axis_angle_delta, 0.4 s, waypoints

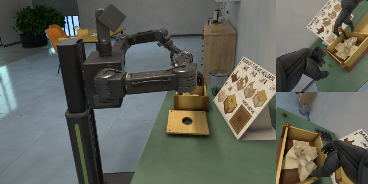R 504 96 130, 1 0 -100, 83 56 1, 62, tips 13 2 105, 18 77 105, 3 77 105, -10 77 102, -23 77 91. L 448 309 205, 0 -1 -100, -92 39 0, 20, tips 12 -23 104, 18 -55 106, 3 -56 106, -11 -56 102, -23 -58 92. Base. Camera 191 -1106 592, 0 93 -37, 100 -3 -6

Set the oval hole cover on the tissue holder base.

right position: -1.3 -14.3 -2.1; rotation: 0.01 -0.03 -1.00 31.3; gripper: 8.1; thumb: 0.0 -1.3 -0.1; index: 0.0 1.2 -0.1; middle: 0.0 1.2 0.0; ring: 0.0 1.2 0.0; little: 0.0 1.0 -0.5
left position: 0.0 0.0 0.0; rotation: 0.99 0.01 0.12 0.1; thumb: 0.0 0.0 0.1; index: 0.0 0.0 0.0; middle: 0.0 0.0 0.0; little: 0.0 0.0 0.0
base: 0.0 0.0 0.0
